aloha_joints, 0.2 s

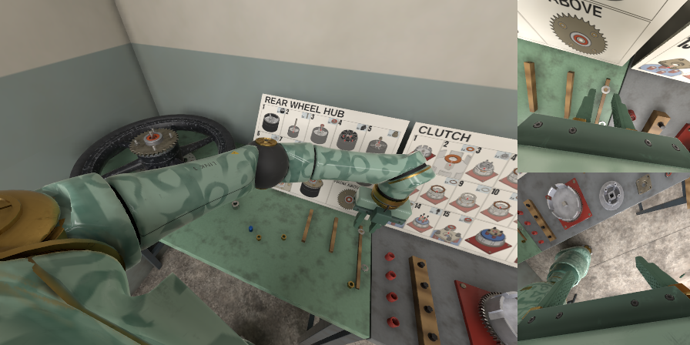R joints 30 137 -22 114 161 -93 29, 313 -478 341, 1 0 -100, 1 -100 0, 110. L joints 83 -4 -85 54 -139 104 38, 547 -36 45, -1 1 -100, 21 -98 -1, 30. Torso joints 292. Base. Head 35 45. Camera 151 46 530, 58 41 -71, 57 -82 0
[1.446, -0.066, -1.490, 0.950, -2.419, 1.809, 0.665, 0.27, 0.523, 2.391, -0.387, 1.986, 2.803, -1.632, 0.504, 1.00, 0.292, 0.000, 0.000, 0.000, 0.610, 0.785]

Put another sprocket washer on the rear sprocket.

[1.436, -0.074, -1.490, 0.937, -2.427, 1.788, 0.672, 0.27, 0.523, 2.390, -0.388, 1.985, 2.804, -1.632, 0.503, 1.00, 0.292, 0.000, 0.000, 0.000, 0.607, 0.786]
